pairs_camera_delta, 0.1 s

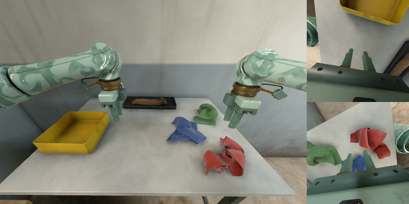R 299 76 400, 0 87 49, -18 48 -86, 33. L -143 53 413, 0 85 52, 0 -52 85, 30. Base. Head 0 32. Camera 1243, 0 -85 -52

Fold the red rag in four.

R: position x=+5 y=+2 z=+7 rotation rx=-0.3 ry=-5.1 rz=-3.2 | L: position x=+0 y=+0 z=+0 | base forward=+0 left=+0 turn_left=+0.0 | head pan=-0.1 tilt=+0.0
